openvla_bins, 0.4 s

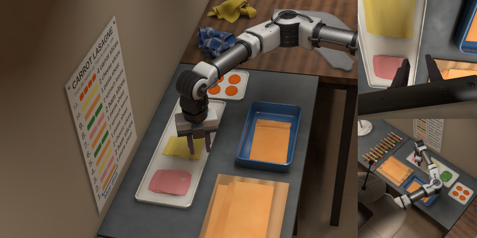R 59 82 1601, 11 75 65, 99 -14 -1, 34. Base. Camera 1980, -9 -76 -64

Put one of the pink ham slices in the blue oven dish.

83 152 106 134 169 165 79 128 128 128
